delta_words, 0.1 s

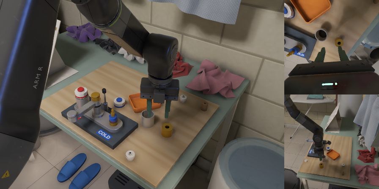R 54 513 565, 0 100 0, 100 0 -10, 43. Base. Camera 619, 0 61 79, 100 -1 0

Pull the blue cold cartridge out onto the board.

R left 42 up 15 away 3 cw 10 B500500500
